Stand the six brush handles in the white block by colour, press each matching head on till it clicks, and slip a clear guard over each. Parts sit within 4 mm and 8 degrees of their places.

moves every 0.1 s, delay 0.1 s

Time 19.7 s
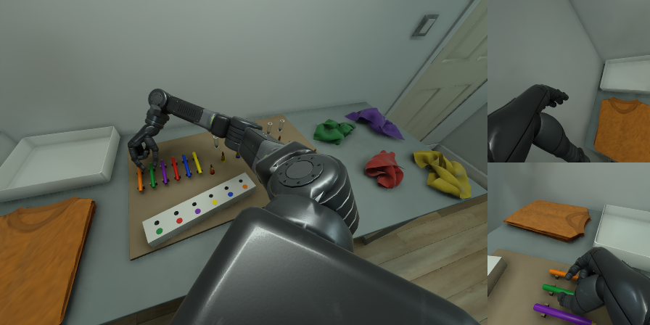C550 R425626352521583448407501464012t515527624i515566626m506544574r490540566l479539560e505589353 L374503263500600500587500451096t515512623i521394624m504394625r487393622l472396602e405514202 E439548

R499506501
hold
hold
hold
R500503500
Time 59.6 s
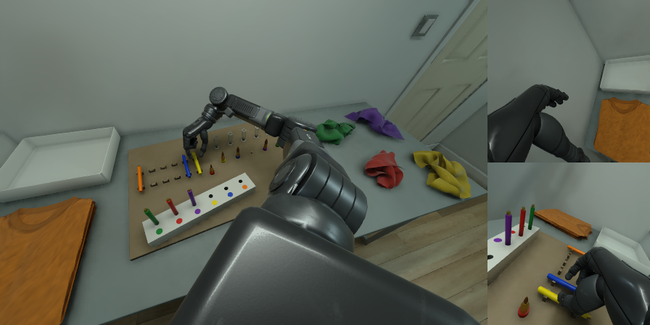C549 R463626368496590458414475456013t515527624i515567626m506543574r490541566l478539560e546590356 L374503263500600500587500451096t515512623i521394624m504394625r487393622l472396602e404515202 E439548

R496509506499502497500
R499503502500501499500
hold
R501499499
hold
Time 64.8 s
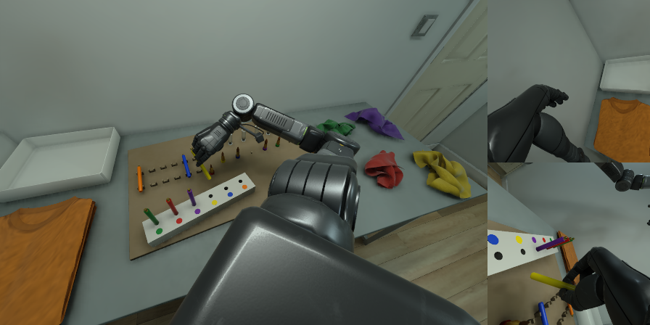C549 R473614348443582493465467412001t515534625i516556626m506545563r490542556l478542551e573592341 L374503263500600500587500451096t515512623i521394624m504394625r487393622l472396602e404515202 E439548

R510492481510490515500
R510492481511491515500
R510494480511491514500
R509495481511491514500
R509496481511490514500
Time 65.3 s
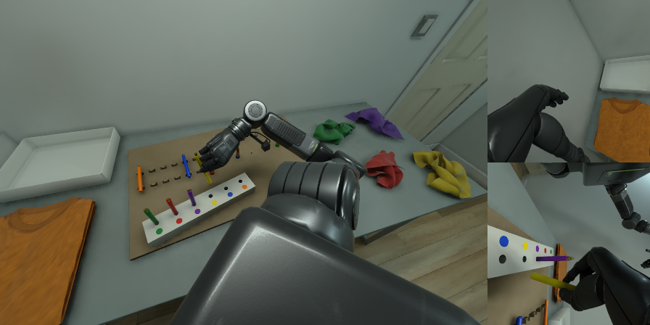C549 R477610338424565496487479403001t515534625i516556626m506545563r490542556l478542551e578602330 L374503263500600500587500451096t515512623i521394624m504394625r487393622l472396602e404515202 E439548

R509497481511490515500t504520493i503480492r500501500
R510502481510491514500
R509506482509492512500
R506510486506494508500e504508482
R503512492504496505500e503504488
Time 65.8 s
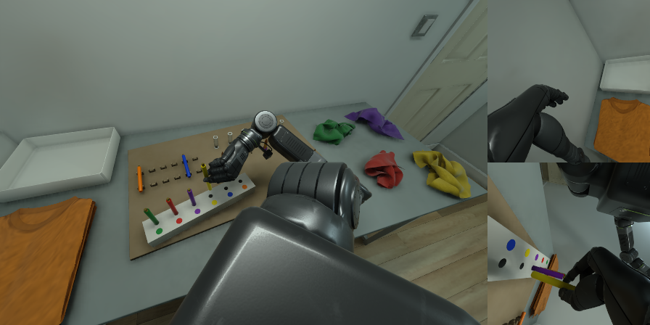C549 R482609329411546493506497400001t516534625i516556626m506545563r490543556l478542551e580610317 L374503263500600500587500451096t515512623i521394624m504394625r487393622l472396602e404515202 E439548

R501509497
hold
hold
hold
hold
hold
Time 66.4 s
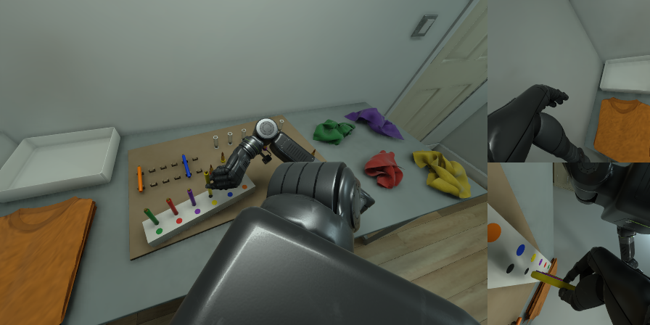C549 R483613327410542492509500400001t516534625i516556626m506545563r490543556l478542551e581611314 L374503263500600500587500451096t515512623i521394624m504394625r487393622l472396602e404515202 E439548

R498499500
hold
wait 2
R499500499
R500502499
R500504499499500501500
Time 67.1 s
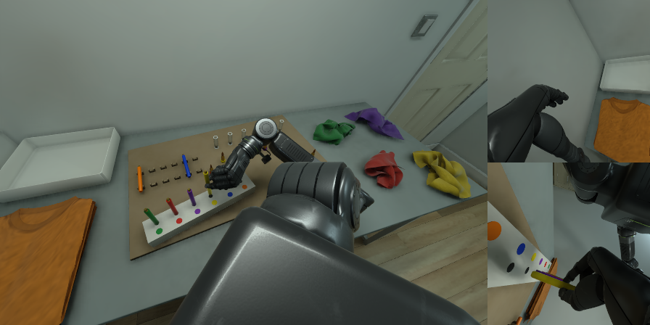C549 R482613328410542492509500400001t516534625i516556626m506545563r490543556l478542551e580611315 L374503263500600500587500451096t515512623i521394624m504394625r487393622l472396602e404515202 E439548

R500505498
R499505498499500501500
R499506499
R500506499
R500505499
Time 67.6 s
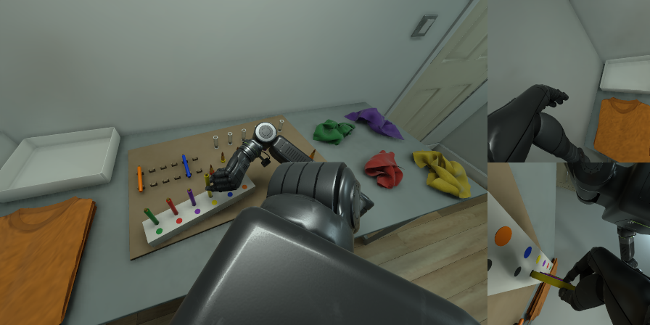C549 R482616327409541491509499400001t516534625i516556626m506545563r490543556l478542551e580612313 L374503263500600500587500451096t515512623i521394624m504394625r487393622l472396602e404515202 E439548

R499505500
R499505500
R499505499
R500505499
R500506499
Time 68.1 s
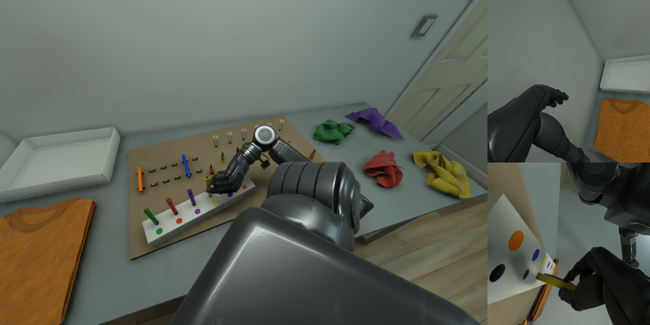C549 R482619327409541491509499400001t516534625i516556626m506545563r490543556l478542551e580613312 L374503263500600500587500451096t515512623i521394624m504394625r487393622l472396602e404515202 E439548

R500506499
R499505499
R499505500
R499505500
R499505499t502520492
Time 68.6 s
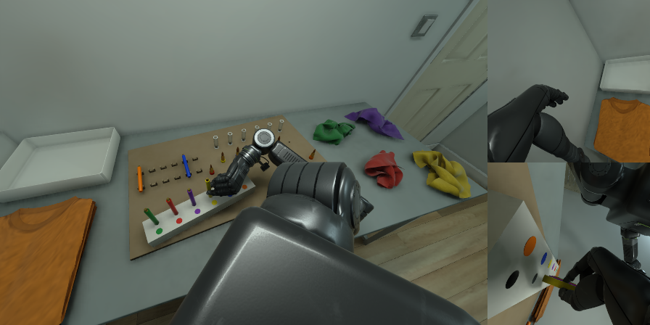C549 R482622328409541491509499400001t516534625i516556626m506545563r490543556l478542551e580614310 L374503263500600500587500451096t515512623i521394624m504394625r487393622l472396602e404515202 E439548

R499505499
R500505499
hold
hold
hold
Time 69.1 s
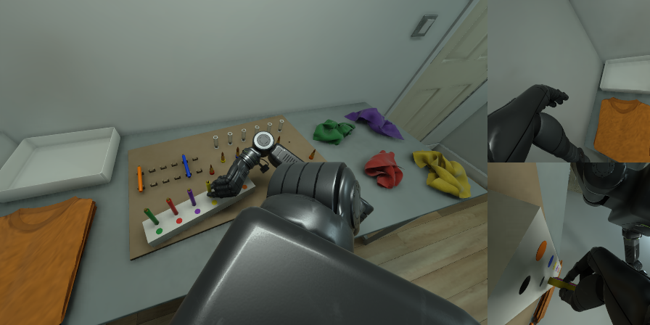C549 R482625327409541491509499400001t515535624i516556626m506545563r490543556l478542551e580614309 L374503263500600500587500451096t515512623i521394624m504394625r487393622l472396602e404515202 E439548

hold
Re494507496
Re488514491
Rt502515495i502485494e485517489
R499499500t501505499i501495499
R499498500t500499500i500501500
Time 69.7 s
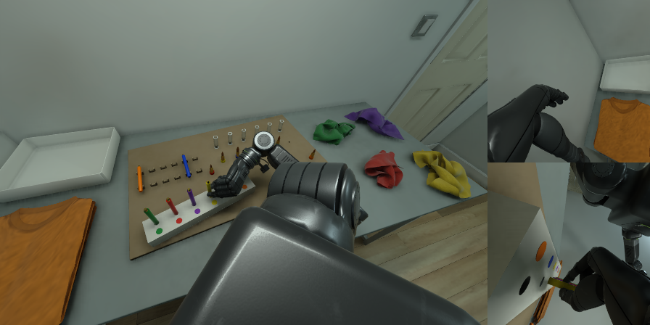C549 R483625327409541491509499400001t515534624i516556626m506545563r490543556l478542551e576618307 L374503263500600500587500451096t515512623i521394624m504394625r487393622l472396602e404515202 E439548

Rt500499500i500501500
Rt500498500i500501500
Rt500498500i500502500
R500498499t500495500i499507499m500500502r500499501l500499501
R505496499t500493500i499509499m500501504r500500503l500500503
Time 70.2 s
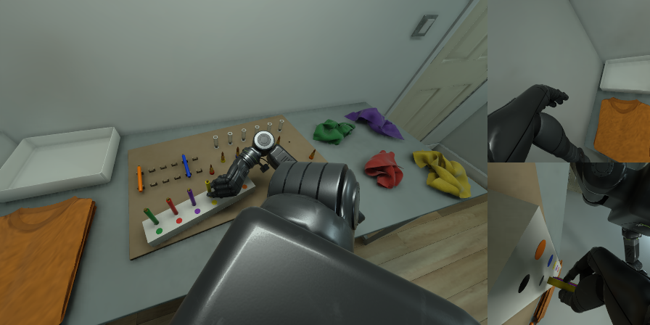C549 R482624328409541491509499400005t515531625i516559627m506545563r490543556l478542551e575619306 L374503263500600500587500451096t515512623i521394624m504394625r487393622l472396602e404515202 E439548

R512493500t500495500i499507499m500499506r500498506l500499504
R517487501499501498500t500499500m500499503r500499503l501498506
R519481502497503496500m500498505r500497504
R517478503495505492500r500498504l500500502
R515477504492507488500i500499500m500499504l500500502
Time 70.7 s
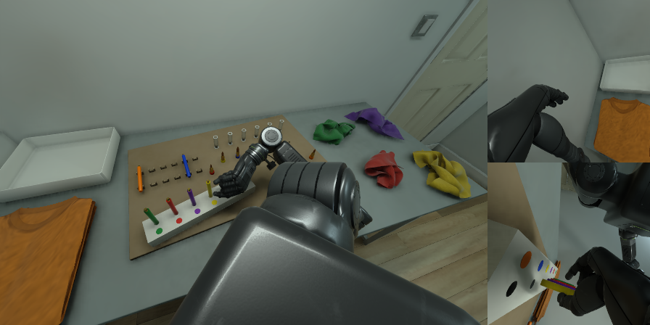C549 R489620328410543492508497400014t515526625i515567626m506544569r490541561l478540557e579617305 L374503263500600500587500451096t515512623i521394624m504394625r487393622l472396602e404515202 E439548

R511476507491509486500i500499500m500500502
R508477511490510485500m500500502r500501501
R501481515490510485500m500501502r500501501l501499501
R493486519490510485500
R486493520490510485500
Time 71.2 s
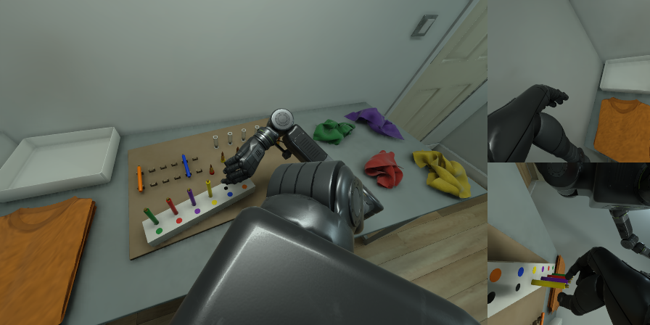C549 R494610333422562496490482402013t515527625i515567626m506543574r490540565l478540559e584608313 L374503263500600500587500451096t515512623i521394624m504394625r487393622l472396602e404515202 E439548

R481498519490509485500e490488531
R479502517490509485500
R478503516491510485500
R479505515491510485500
R478506515491510486500
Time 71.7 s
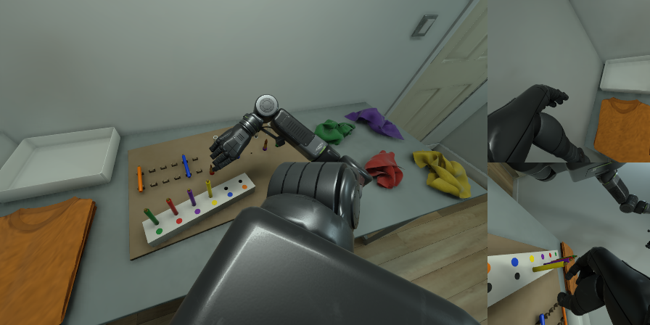C549 R486610343440580495468471410013t515527625i515567626m506544574r490540566l479539560e580601329 L374503263500600500587500451096t515512623i521394624m504394625r487393622l472396602e404515202 E439548

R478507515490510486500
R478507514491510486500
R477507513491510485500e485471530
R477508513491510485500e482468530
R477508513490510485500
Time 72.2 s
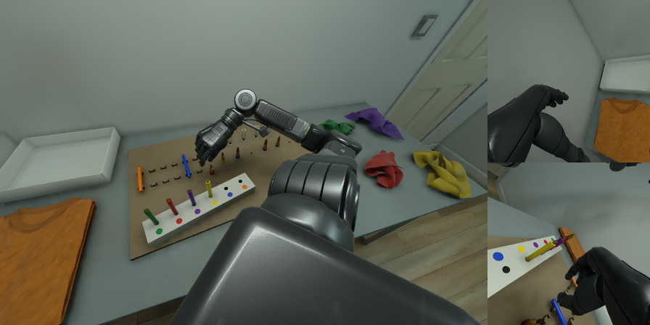C549 R476614350461592489446468422013t515527625i515567626m506544574r490540566l479539560e573589343 L374503263500600500587500451096t515512623i521394624m504394625r487393622l472396602e404515202 E439548

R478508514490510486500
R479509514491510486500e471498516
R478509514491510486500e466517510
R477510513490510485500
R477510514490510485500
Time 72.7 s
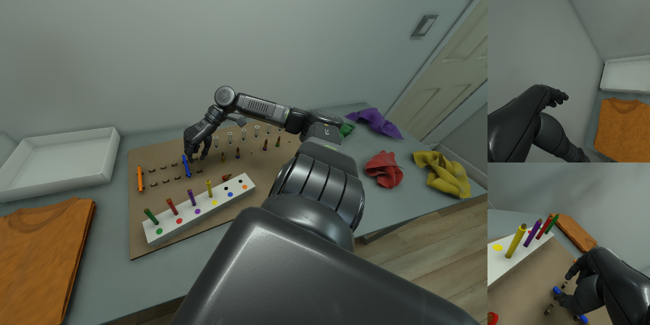C549 R466620357483596477426473439013t515527625i515567626m506544574r490540566l479539560e560583354 L374503263500600500587500451096t515512623i521394624m504394625r487393622l472396602e404515202 E439548

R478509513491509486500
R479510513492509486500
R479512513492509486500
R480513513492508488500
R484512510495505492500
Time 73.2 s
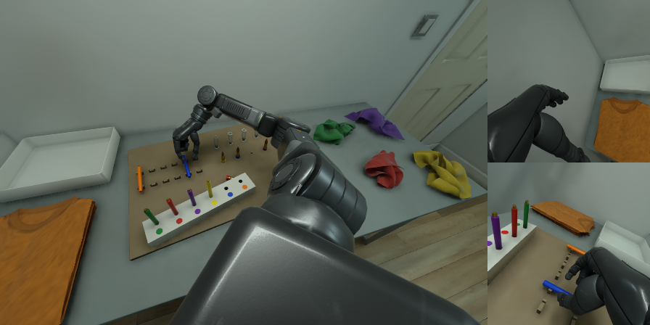C549 R456625364503593462412485456013t515527625i515567626m506544574r490540566l479539560e540591356 L374503263500600500587500451096t515512623i521394624m504394625r487393622l472396602e404515202 E439548

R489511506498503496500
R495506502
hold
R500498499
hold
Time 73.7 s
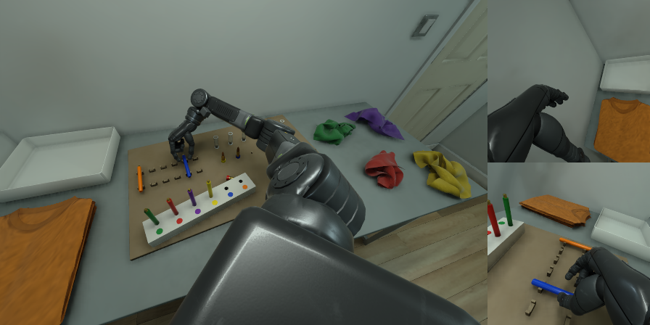C550 R452630367508590457408490461013t515527625i515567626m506544574r490540566l479539560e532593356 L374503263500600500587500451096t515512623i521394624m504394625r487393622l472396602e405515202 E439548

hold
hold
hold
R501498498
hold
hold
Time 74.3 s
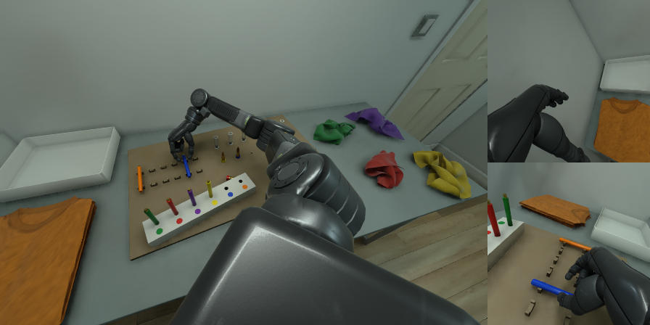C549 R451630367508590457409489461013t515527625i515567626m506544574r490540566l479539560e532593356 L374503263500600500587500451096t515512623i521394624m504394625r487393622l472396602e405515202 E439548

hold
R501506499
R502513498500500499500
R501518498
R501516498
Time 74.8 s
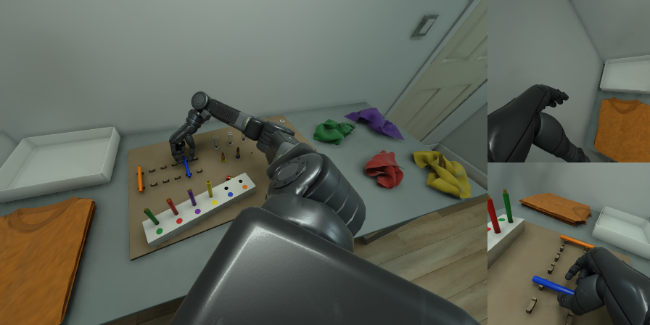C549 R452634366508590457408490461013t515527625i515567626m506544574r490540566l479539560e532594355 L374503263500600500587500451096t515512623i521394624m504394625r487393622l472396602e405515202 E439548

R501510499
hold
R500499499
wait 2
R500499499t500506500i500494500
R500500499
